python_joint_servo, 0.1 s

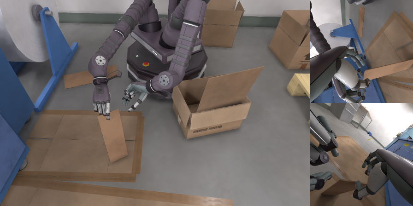R joints -44 103 -54 21 -90 -39 113, 649 442 348, 11 25 -96, 36 89 27, 27, tips 15 12 122, 15 72 122, 6 35 80, -9 32 71, -22 32 63. L joints 54 27 4 114 -124 -49 -38, 550 448 365, 79 -1 -62, 13 98 15, 44, tips 15 -12 139, 24 -72 140, 6 -72 140, -9 -32 70, -22 -32 63. Torso joints 7. Camera 822 1099 1081, -39 -59 -71, -84 55 0
right.servo_j([-0.761, 1.803, -0.938, 0.374, -1.564, -0.678, 1.977])
right.gripper.move(0.027)
right.move_thumb(0.015, 0.012, 0.122)
right.move_index(0.015, 0.072, 0.122)
right.move_middle(0.006, 0.035, 0.080)
right.move_ring(-0.009, 0.032, 0.071)
right.move_little(-0.022, 0.032, 0.063)
left.servo_j([0.936, 0.476, 0.067, 1.995, -2.157, -0.859, -0.672])
left.gripper.move(0.044)
left.move_thumb(0.015, -0.012, 0.139)
left.move_index(0.024, -0.072, 0.140)
left.move_middle(0.006, -0.072, 0.140)
left.move_ring(-0.009, -0.032, 0.070)
left.move_little(-0.022, -0.032, 0.063)
torso.move(0.007)

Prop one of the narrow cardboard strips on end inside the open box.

right.servo_j([-0.761, 1.808, -0.925, 0.384, -1.554, -0.668, 1.956])
right.gripper.move(0.029)
right.move_thumb(0.016, 0.010, 0.122)
right.move_index(0.015, 0.071, 0.122)
right.move_ring(-0.009, 0.032, 0.070)
right.move_little(-0.022, 0.032, 0.062)
left.servo_j([0.936, 0.465, 0.077, 2.026, -2.157, -0.852, -0.722])
left.gripper.move(0.045)
left.move_thumb(0.015, -0.013, 0.139)
left.move_middle(0.006, -0.071, 0.141)
left.move_ring(-0.009, -0.032, 0.071)
left.move_little(-0.022, -0.032, 0.062)
